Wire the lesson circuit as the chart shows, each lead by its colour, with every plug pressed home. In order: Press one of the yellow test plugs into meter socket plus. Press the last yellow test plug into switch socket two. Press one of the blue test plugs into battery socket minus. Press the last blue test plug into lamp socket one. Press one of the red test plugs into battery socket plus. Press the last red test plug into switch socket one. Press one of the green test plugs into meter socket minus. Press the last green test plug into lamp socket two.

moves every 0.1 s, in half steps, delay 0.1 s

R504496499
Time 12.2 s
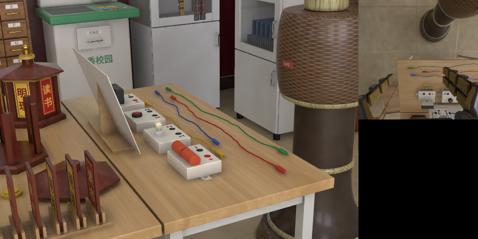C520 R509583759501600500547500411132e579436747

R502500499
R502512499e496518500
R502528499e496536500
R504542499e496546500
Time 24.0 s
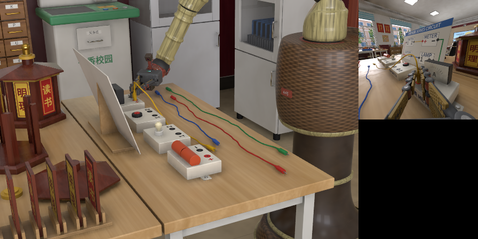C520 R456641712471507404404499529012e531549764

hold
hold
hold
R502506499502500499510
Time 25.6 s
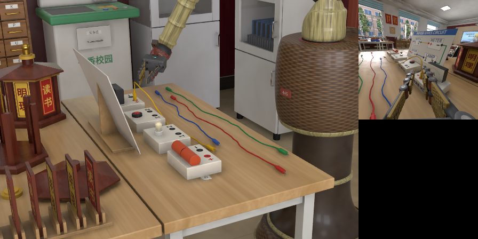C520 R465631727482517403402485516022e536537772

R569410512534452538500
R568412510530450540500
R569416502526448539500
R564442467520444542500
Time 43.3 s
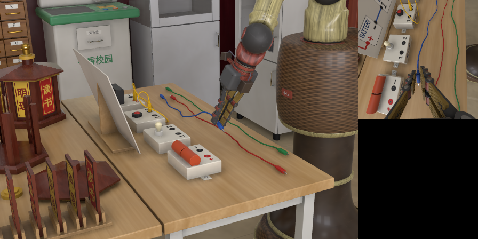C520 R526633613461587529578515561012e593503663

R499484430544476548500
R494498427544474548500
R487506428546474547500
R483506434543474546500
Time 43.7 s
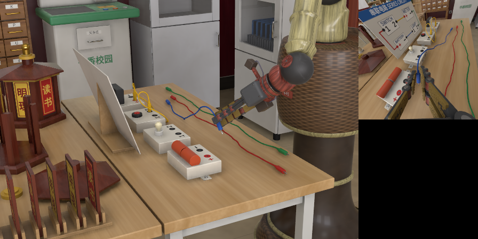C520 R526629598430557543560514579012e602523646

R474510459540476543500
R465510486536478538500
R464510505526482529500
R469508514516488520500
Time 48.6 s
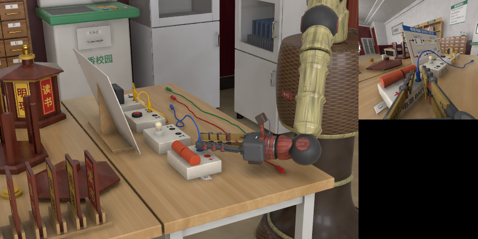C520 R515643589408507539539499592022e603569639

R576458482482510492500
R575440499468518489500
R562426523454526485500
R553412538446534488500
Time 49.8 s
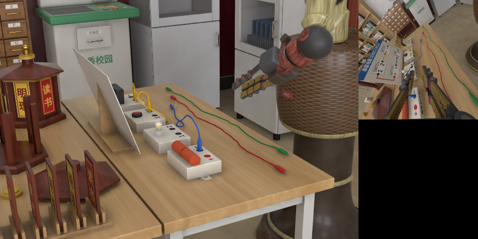C520 R541608610445558560580556519022e607513654

R451500596463558514500
R452500598463558514500
R452502598463558514500
R452502598464556514500
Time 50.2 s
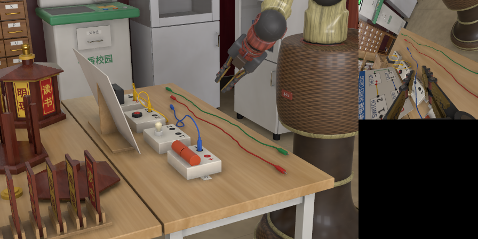C520 R530610631465571561571563468022e596504667

R451500596465556515500
R451502596463556516500
R453502595463556514500
R451502596463554514500
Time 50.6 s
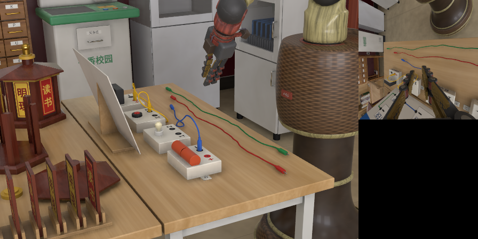C520 R519611651481583552540555427022e589496684

R450502594463554516500
R450502594467558515500
R450500594471560513500
R450506594476560511500e469490553
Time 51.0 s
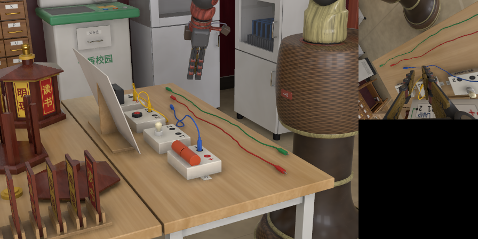C520 R508612671489594534499534406022e586490702

R452514593478562510500e465498548
R457534585481564512500e461514538
R467560577484566508500
R470574567484566508500
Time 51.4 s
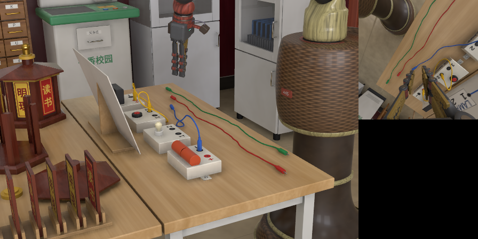C520 R498617691494598521453516413022e580489713

R472578560484564508500
R481576546488560507500
R490570530489554506500
R497560514492540507500
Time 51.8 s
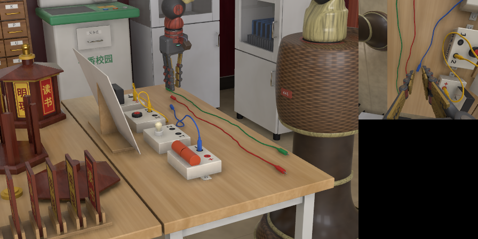C520 R492634703498599512417505445022e570497719

R501550504495526504500
R504534499499512503500
R502520499
R502508499
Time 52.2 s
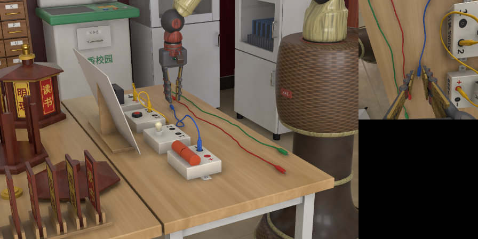C520 R491646705498600508406501465022e566504720

hold
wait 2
R503498501
hold
hold
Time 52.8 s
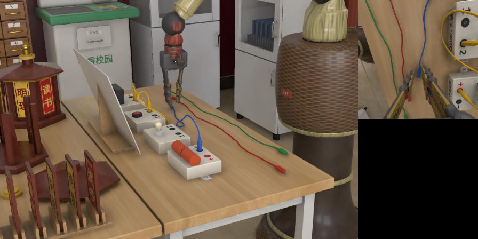C520 R491647705497600509407501464022e566505719

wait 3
R502496499
hold
hold
R502498499
hold
hold
R500498500498506501500
R499502498498512501500
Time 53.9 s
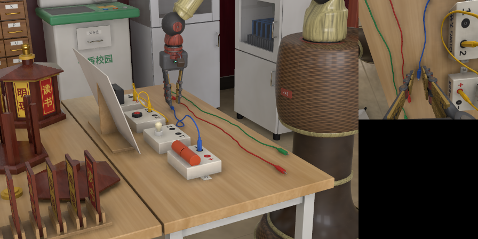C520 R491647705497600509406500465022e566505719

R497506499500518500500
R497510497500520500500
R499512496498516501500
R499514498498508501500
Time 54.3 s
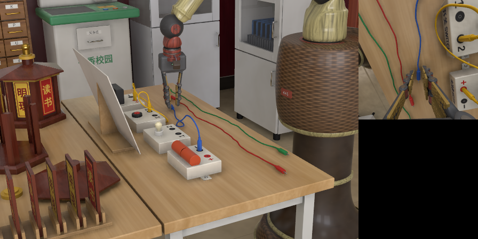C520 R490650704498600508403500477022e564507719

R503514501
R503512501
R503506501
hold
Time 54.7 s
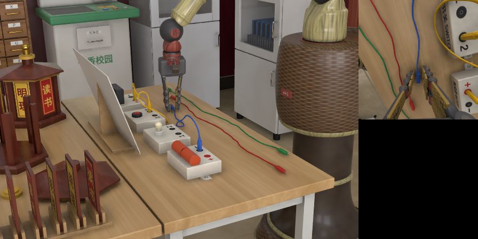C520 R490653704498600508402500479022e563509718

hold
R503500501500500500478
hold
hold
hold
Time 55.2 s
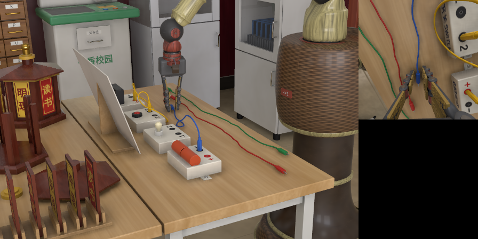C520 R490653704498600507402500479020e563509719

R504500500502500499500
hold
hold
hold
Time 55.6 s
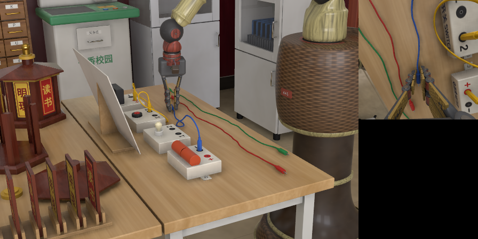C520 R490653704498600508402500479012e563509718

hold
hold
R503478501495502498500
R507456497489502498500
R524436474475506497500
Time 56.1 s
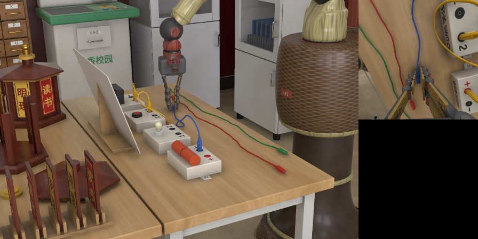C520 R490651704499600506402500480012e563508719

R551434448463508493500e536460523
R568438427454510492500e543466524
R577446415447512490500e547474523
R577448411446512493500
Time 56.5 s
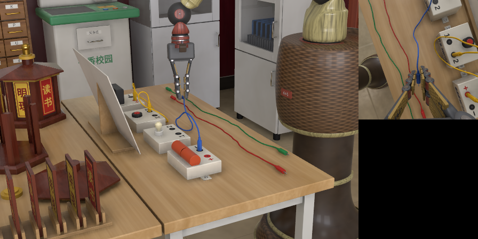C520 R501638691502598478401499487012e572498724

R579452410444512494500
R572462402445512495500
R562480393444512498500e521522498
R549500383444512500500e492534486
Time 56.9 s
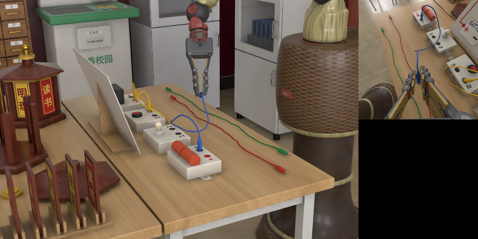C520 R517630671501582442400499497012e584495727

R536514381444514500500e470548473
R514516385445516502500e454560464
R489510397446518505500
R441498428447520507500
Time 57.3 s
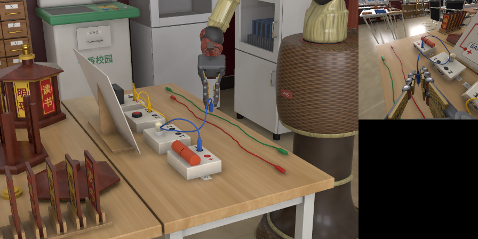C520 R522632646493554416400499508012e580504722

R405488459448520509500
R398486475452520508500
R412492471460520507500
R443502462471518507500e458568469
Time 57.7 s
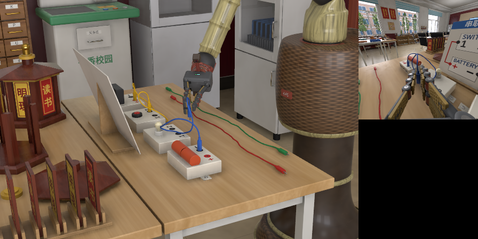C520 R503631636479521405402499522012e570524718

R475510456481512505500
R492512462490506502500
R497506475
R498500490
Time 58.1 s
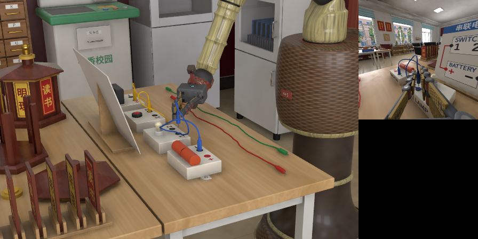C520 R497633627472509405404499529012e564535712

hold
hold
hold
hold
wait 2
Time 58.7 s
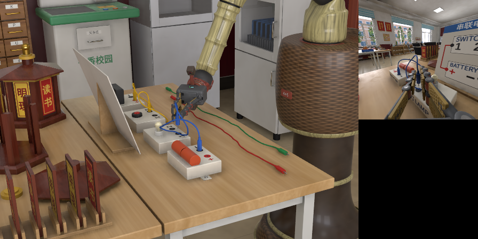C520 R496634626472509405404500529012e564536711

R499496485
R494500472
R494510472
R499518485
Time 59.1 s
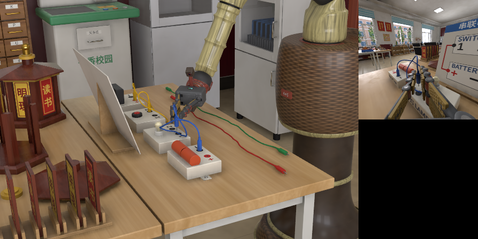C520 R495634622472509404404500528012e563537709

R504512511
R511502534
R515494544
R512494538
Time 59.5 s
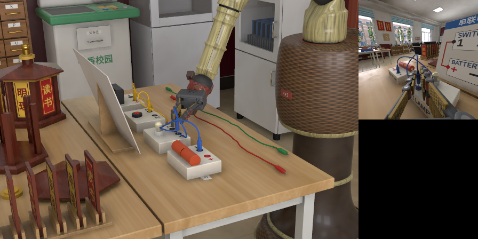C520 R496637626471509405404500529012e563539710

R507496523
R500498504
R498498488
R496496478
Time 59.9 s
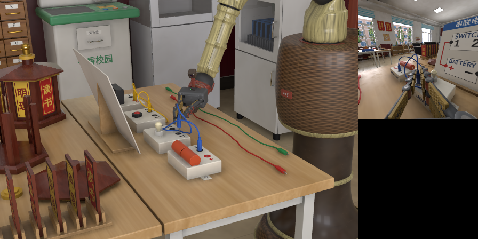C520 R497637629472509405404500528012e563538712

hold
R499496496
R501496502
hold
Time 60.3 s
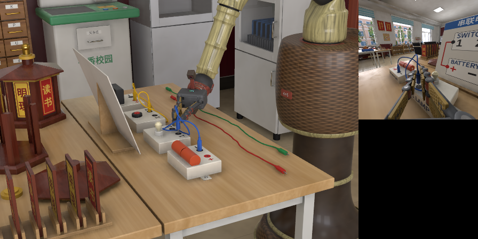C520 R497637626472509405404500529012e563538710

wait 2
R501496504
R501496504499500503500
R501500504
R501506504
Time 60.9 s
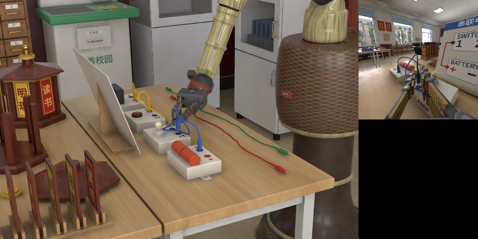C520 R497637626472508404404499528012e563539710

R501508502
R501508502
hold
hold
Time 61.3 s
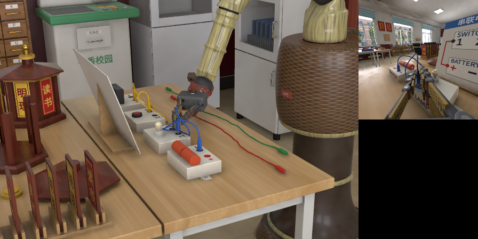C520 R497639626472508404404499528012e562541710

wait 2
R501504504
R501508504
R501510504
R501512504502502499500
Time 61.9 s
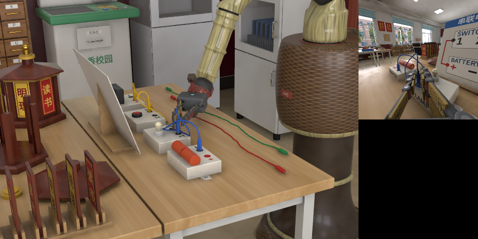C520 R497640626472507404404499528012e562542710

R501516502
R503516501
R503516503504500499500
R501522504
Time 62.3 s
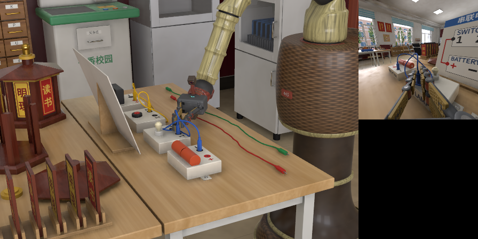C520 R497641626471507405404499529012e561544710

hold
R503522503
hold
hold
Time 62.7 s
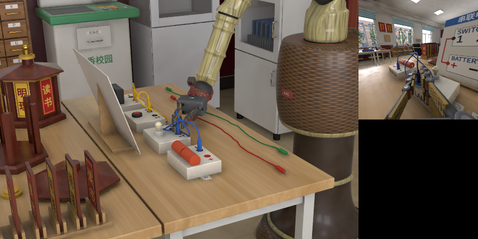C520 R497642626472506404404499528012e561545710

R503508503502502499510
R501500504500500500500
R501498504
hold
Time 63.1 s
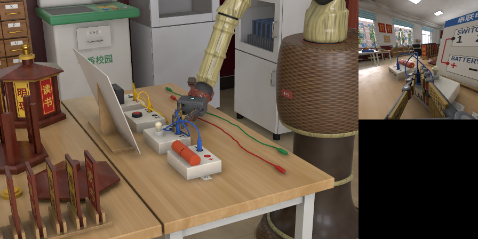C520 R497642626472505404404499528011e561545710

hold
hold
hold
R503494503
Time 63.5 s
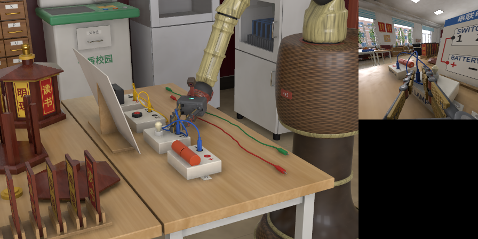C520 R496643626472506404404499528022e561545710

R506490515
R510486531e505492519
R516478554503494503500
R525468565508486510500
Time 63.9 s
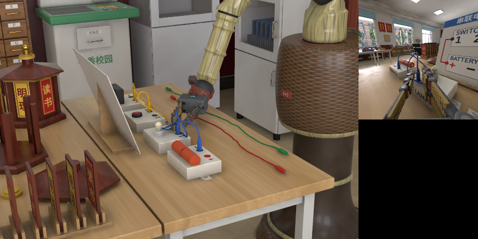C520 R497642628472507404404499528022e562543712

R535452559514472520500
R548438542520458529500
R553428527522450535500
R558426517521446539500
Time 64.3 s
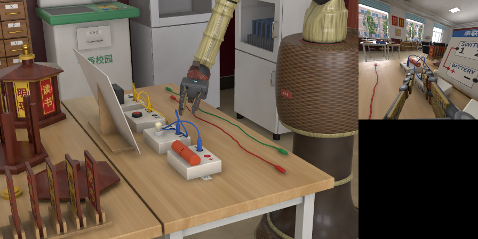C520 R505632641488514402402483509022e563531721

R559426514518446542500
R558424512513444544500
R559424508508444544500
R561432498506444545500
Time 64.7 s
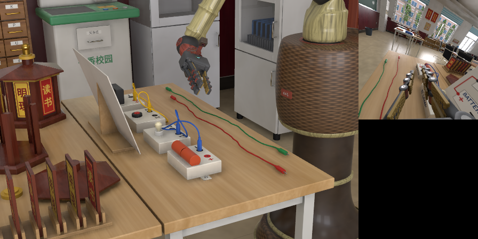C520 R517617644519528406415456470022e568516724

R561456468504444545500
R556480440504444544500
R553498424503444542500
R549504421503444542500
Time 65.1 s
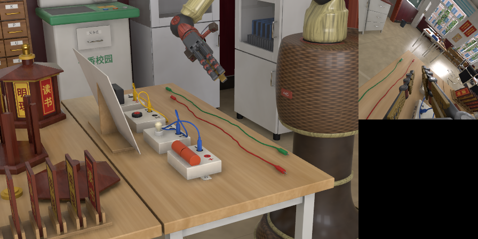C520 R530608638543542420452435440022e573508718

R550504423501444542500
R549502426501446542500
R547502426502448544500
R545504427502448544500
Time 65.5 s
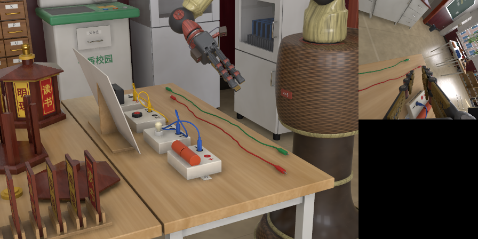C520 R540610621556560443502430429022e576508704

R544504425501448542500
R544504425501448542500
R544504425501448542500
R545506427501446542500
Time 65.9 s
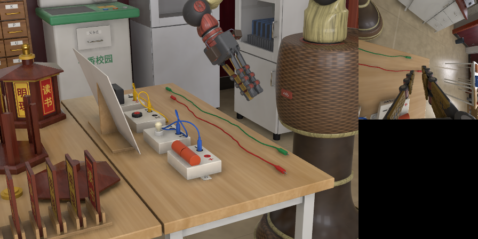C520 R549612604552578466551440439022e582507690

R541522433499446541500
R534540438495444538500
R528556444492444535500
R526564450492442535500
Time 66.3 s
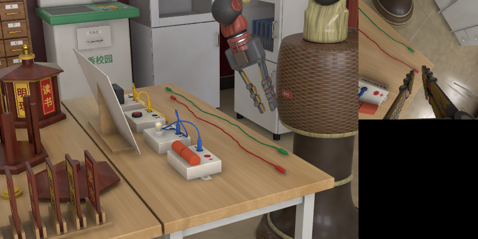C520 R558617588536592485587461469022e589510677

R523568455491442533500
R520566458491442533500
R513566473494446530500
R508560486495452527500
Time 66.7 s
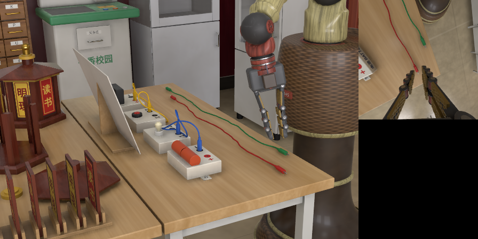C520 R563633577517598492598484513022e596518667

R502552499494466519500
R500540504496478512500
R498528507498490507500
R501518504
